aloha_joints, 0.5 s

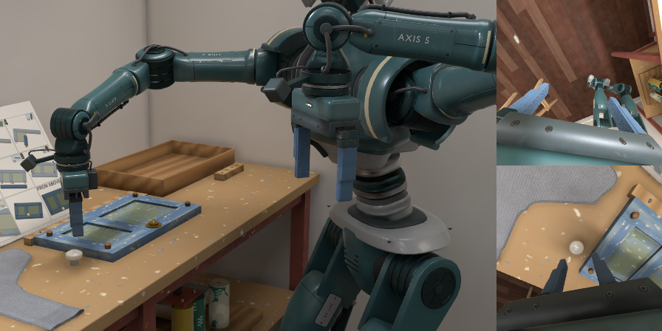R joints 90 29 -107 73 -84 75 -132, 555 -181 81, -1 0 -100, -10 -100 0, 46. L joints 12 109 6 122 115 -95 32, 311 379 303, 0 0 -100, 0 -100 0, 110. Torso joints 417. Base. Camera 788 1228 583, -38 -89 -26, -92 39 1
[0.208, 1.895, 0.108, 2.127, 2.012, -1.666, 0.561, 1.00, 1.577, 0.509, -1.861, 1.268, -1.471, 1.303, -2.301, 0.42, 0.417, 0.000, 0.000, 0.000]

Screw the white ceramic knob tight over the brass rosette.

[0.208, 1.895, 0.108, 2.127, 2.012, -1.666, 0.561, 1.00, 1.561, 0.479, -1.855, 1.215, -1.473, 1.294, -2.334, 0.42, 0.417, 0.000, 0.000, 0.000]
